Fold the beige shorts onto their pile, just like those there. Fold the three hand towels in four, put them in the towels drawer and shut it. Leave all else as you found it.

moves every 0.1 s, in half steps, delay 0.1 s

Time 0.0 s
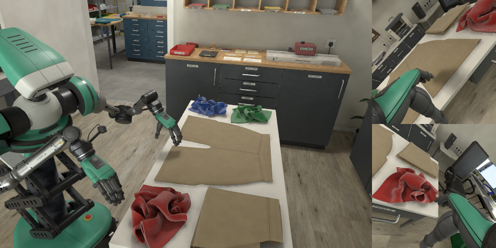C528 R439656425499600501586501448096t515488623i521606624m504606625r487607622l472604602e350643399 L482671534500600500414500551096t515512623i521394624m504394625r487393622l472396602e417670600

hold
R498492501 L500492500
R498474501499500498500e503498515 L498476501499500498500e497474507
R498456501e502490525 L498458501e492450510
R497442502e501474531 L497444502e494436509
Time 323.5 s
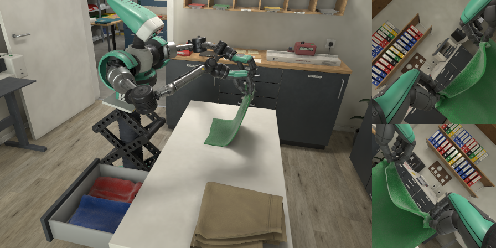C528 R578614547551585487586450513002t510534624i522550625m501552628r487548621l472549609e462607507 L593609597551585487431549553000t515463624i523447624m507450627r487453622l472451609e526591698

R534540490 L531538492
R532540491 L531538492
R529542493 L529542493
R527542494e511510510 L526544493
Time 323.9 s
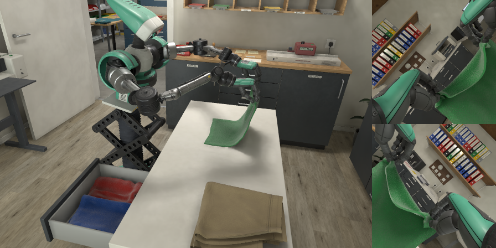C528 R586623545551585487586450513002t510534624i522550625m501552628r487548621l472549609e465611510 L600618596551585487431549553000t515463624i523447624m507450627r487453622l472451609e528595694

R526546493 L523544495
R523544492 L520544494
R520544494 L518542495e502514489
R517540494 L516540495e502512492
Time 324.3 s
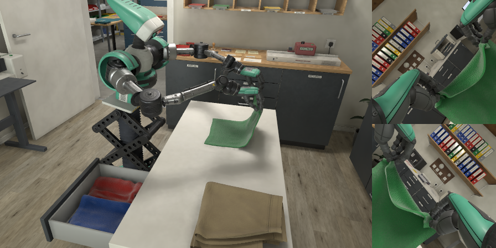C528 R591633543551585487586450513002t510534624i522550625m501552628r487548621l472549609e467614513 L605628594551585487431549553000t515463624i523447624m507450627r487453622l472451609e529599692

R512536497 L512534497e502512492
R511532498 L509532499
R508522497 L506524498
R504520500 L504518500
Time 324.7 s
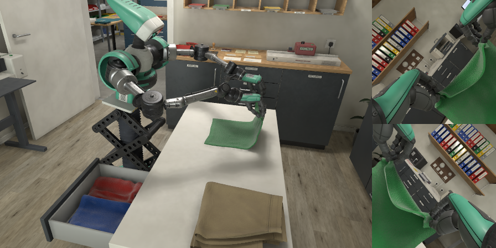C528 R593640543551585487586450513002t510534624i522550625m501552628r487548621l472549609e469616515 L607635594551585487431549553000t515463624i523447624m507450627r487453622l472451609e529602690

R503514501 L502512499
R503506501 L500506500
R502502499 L500502500
hold
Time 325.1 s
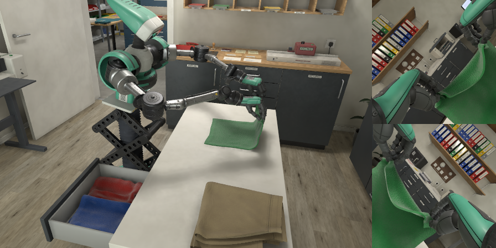C528 R594642543551585487586450513002t510534624i522550625m501552628r487548621l472549609e469617515 L608637594551585487431549553000t515463624i523447624m507450627r487453622l472451609e529603690

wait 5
R494498502 L494498502
R488500503499498503500 L488500503500502500500
R477502505 L475502506501502502500
R468502506499498506500 L465502508503502505500
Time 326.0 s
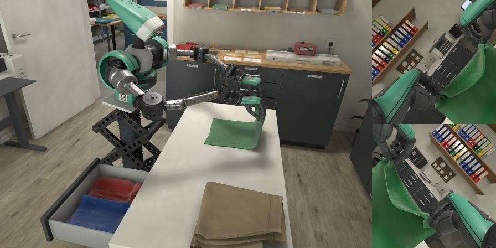C528 R592642543551585487586451514002t510534624i522550625m501552628r487548621l472549609e467618514 L606637594551585487431549553000t515463624i523447624m507450627r487453622l472451609e529603691

R461506506500496507500 L456504509504504507500
R459508510500494507500 L454508510504504507500
R458514508498494508500 L453514511504506507500e492494524
R458516508498492508500 L453516511506508506500e492492524
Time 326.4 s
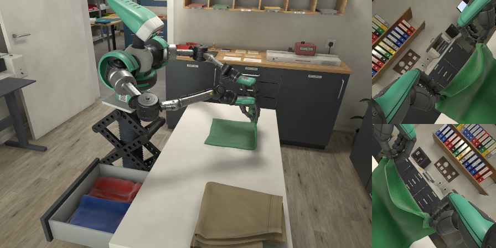C528 R584644545547587488588455517002t510534625i522549625m501552628r488548621l472549609e462618510 L597639596547588488431545557000t515463624i523447624m507450627r487453622l472451609e527603696

R460518509498492508500 L453518509506510506500
R460522509495490508500 L454522510506510506500
R462522508495490508500 L456526509506508506500
R462524508498492508500 L459528510506508506500
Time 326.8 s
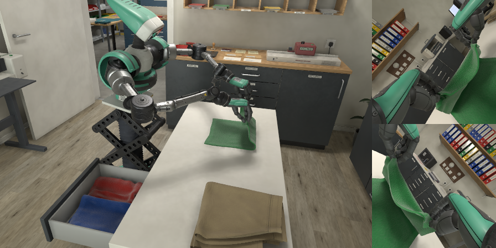C528 R575648546543590489589461524002t510534625i522549625m501552628r488547621l472549609e457618506 L587643598543590489433540563000t516464624i523447624m507450627r487453622l472451609e525603701

R465526508500492507500e480494487 L459528510504508507500
R465528508500492507500 L460530509504508507500
R467526507500494507500 L460530509504508507500
R467530507498494508500 L462532508504506507500
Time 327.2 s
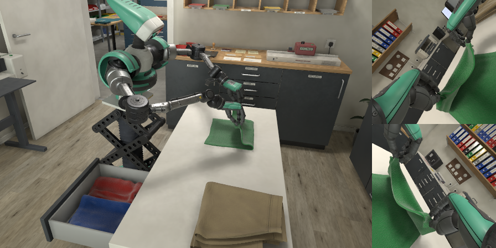C528 R567654548539592491589465529002t511534625i522549625m501551628r488547621l472549609e452617504 L578650600538592490435534568000t516464624i523447624m507450627r487453622l472451609e523604705

R467532507498492508500 L462534508504506507500
R468532506498492508500 L465536508506508506500e495502510
R473530506500494507500 L469534508506508506500e495500508
R477526505499496506500 L474528505503506505500e496504505
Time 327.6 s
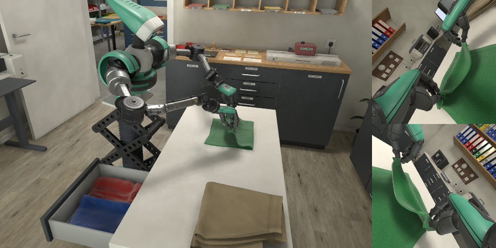C528 R560661550534594491589471534002t511534625i522549625m501551628r488547621l472549609e449618502 L570657602534594491438529573000t516464624i523447624m507450627r487453622l472451609e522605707

R484518505500496504500 L482522505502504503500
R491512504 L488512503501502502500
L494504502
hold
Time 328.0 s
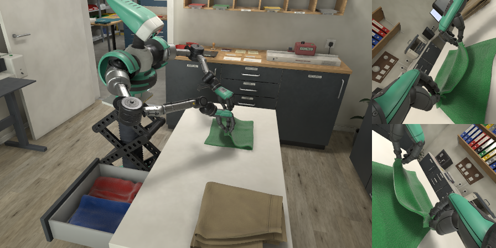C528 R557665551532595492589473536002t511534625i522549625m501551628r488547621l472549609e448618502 L566661603532594492439527575000t516464624i523447624m507450627r487453622l472451609e521606707

R499500498498500501500
hold
hold
R497498502500498500500 L496500500
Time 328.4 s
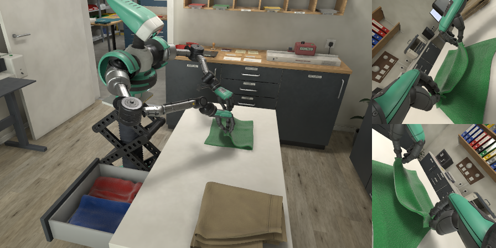C528 R557665550531595492589474536002t511534625i522549625m501551628r488547621l472549609e448618502 L566662603532595492439527575000t516464624i523447624m507450627r487453622l472451609e521606707

R491498504 L489502502501502502500
R483500504498496501500 L483504504501504502500
R476504503499494503500 L477506505503506501500
R474506505499494503500 L473508506503506501500
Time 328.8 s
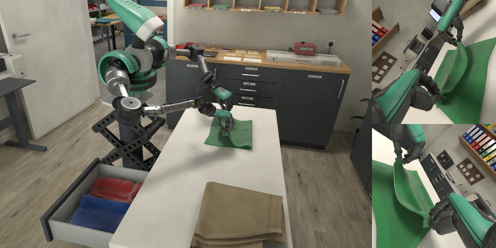C528 R555665551531595492589474539002t511534625i522549625m501551628r488547621l472549609e445618501 L564662603531595492440526576000t516464624i523447624m507450627r487453622l472451609e521606709

R475508506499494503500 L473510506503506501500
R475510506498494501500 L474514507503506501500
R475512506498494501500 L474516507503506501500
R477514505498494501500 L475518506501506502500
